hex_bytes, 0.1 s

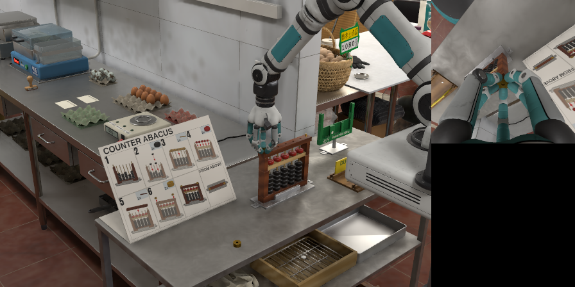R 152 782 1695, 0 100 0, -59 1 81, 17, tips 0 -16 146, 16 -4 145, 10 12 146, -10 13 146, -16 -4 146. Base. Camera 987, 0 41 91, 100 0 0

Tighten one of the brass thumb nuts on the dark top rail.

7FF7FC8017F4802A8FFD48008008008008008007F380B7FF8008008008037EF800800800800
